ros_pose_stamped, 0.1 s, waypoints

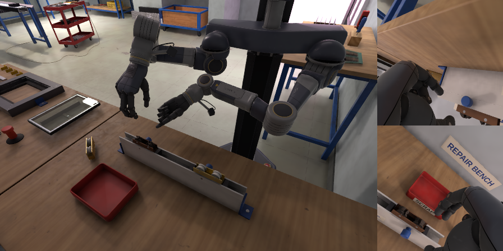R 501 -352 208, -1 0 -100, 99 -16 -1, 49, tips 15 14 124, 24 78 125, 6 79 125, -10 40 66, -22 39 60. L 430 -321 100, 97 -24 4, 15 69 71, 22, tips 16 -20 124, 16 -72 125, 6 -44 73, -10 -40 65, -21 -39 59. Base. Camera 934 -25 575, -71 -27 -65, -33 94 -2
right_pose: {position: {x: 0.5010, y: -0.3518, z: 0.2084}, orientation: {x: -0.761, y: -0.649, z: 0.001, w: 0.003}}
right_gripper: {position: 0.0489}
right_thumb: {thumb_x: 0.0151, thumb_y: 0.0144, thumb_z: 0.1244}
right_index: {index_x: 0.0236, index_y: 0.0780, index_z: 0.1254}
right_middle: {middle_x: 0.0059, middle_y: 0.0788, middle_z: 0.1254}
right_ring: {ring_x: -0.0102, ring_y: 0.0404, ring_z: 0.0659}
right_little: {little_x: -0.0216, little_y: 0.0390, little_z: 0.0598}
left_pose: {position: {x: 0.4304, y: -0.3209, z: 0.1000}, orientation: {x: 0.342, y: 0.604, z: 0.192, w: 0.693}}
left_gripper: {position: 0.0224}
left_thumb: {thumb_x: 0.0157, thumb_y: -0.0202, thumb_z: 0.1241}
left_index: {index_x: 0.0160, index_y: -0.0715, index_z: 0.1249}
left_middle: {middle_x: 0.0062, middle_y: -0.0437, middle_z: 0.0733}
left_ring: {ring_x: -0.0102, ring_y: -0.0402, ring_z: 0.0650}
left_little: {little_x: -0.0213, little_y: -0.0393, little_z: 0.0589}
base: {forward: 0.0000, left: 0.0000, turn_left: 0.000}

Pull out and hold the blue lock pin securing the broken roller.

right_pose: {position: {x: 0.5158, y: -0.3449, z: 0.1926}, orientation: {x: -0.745, y: -0.667, z: -0.001, w: 0.000}}
right_gripper: {position: 0.0439}
right_thumb: {thumb_x: 0.0156, thumb_y: 0.0208, thumb_z: 0.1234}
right_index: {index_x: 0.0236, index_y: 0.0736, index_z: 0.1249}
right_middle: {middle_x: 0.0060, middle_y: 0.0749, middle_z: 0.1244}
right_ring: {ring_x: -0.0102, ring_y: 0.0405, ring_z: 0.0648}
right_little: {little_x: -0.0208, little_y: 0.0386, little_z: 0.0595}
left_pose: {position: {x: 0.4388, y: -0.3226, z: 0.0919}, orientation: {x: 0.344, y: 0.605, z: 0.189, w: 0.693}}
left_gripper: {position: 0.0267}
left_thumb: {thumb_x: 0.0154, thumb_y: -0.0167, thumb_z: 0.1245}
left_index: {index_x: 0.0157, index_y: -0.0747, index_z: 0.1254}
left_middle: {middle_x: 0.0061, middle_y: -0.0432, middle_z: 0.0746}
left_ring: {ring_x: -0.0092, ring_y: -0.0402, ring_z: 0.0660}
left_little: {little_x: -0.0210, little_y: -0.0392, little_z: 0.0587}
base: {forward: -0.0001, left: 0.0002, turn_left: 0.000}
